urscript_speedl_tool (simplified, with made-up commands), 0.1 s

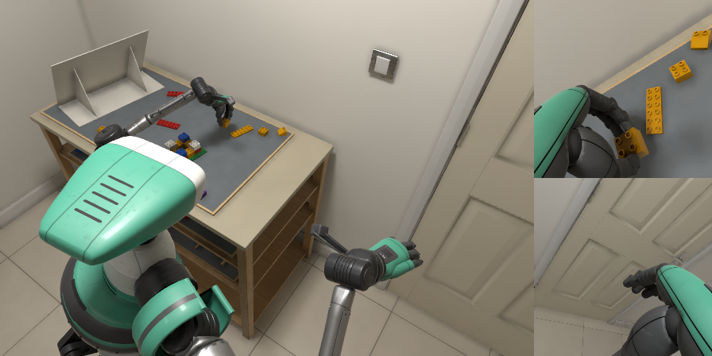R 263 741 441, 22 96 16, 78 -27 57, 96, tips 15 -12 123, 21 106 124, 4 106 125, -13 107 122, -28 104 102. L -144 955 1203, 0 100 0, -44 0 -90, 26, tips 15 -25 124, 24 -66 125, 7 -67 125, -10 -43 56, -22 -42 51. Base. Camera 1071, 1 73 69, 100 -2 0

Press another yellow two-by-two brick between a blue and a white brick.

right: speedl(in_tool([0.000, 0.000, 0.000, 0.00, 0.00, 0.00]), a=5)
right: rq_move(0)
right: set_thumb([0.000, 0.000, 0.000])
right: set_index([0.000, 0.000, 0.000])
right: set_middle([0.000, 0.000, 0.000])
right: set_ring([0.000, 0.000, 0.000])
right: set_little([0.000, 0.000, 0.000])
left: speedl(in_tool([-0.053, 0.048, 0.008, 0.00, 0.00, 0.18]), a=5)
left: rq_move(225)
left: set_thumb([0.000, 0.000, 0.000])
left: set_index([0.000, 0.000, 0.000])
left: set_middle([0.000, 0.000, 0.000])
left: set_ring([0.000, 0.000, 0.000])
left: set_little([0.000, 0.000, 0.000])
set_base([0.000, 0.000, 0.00])
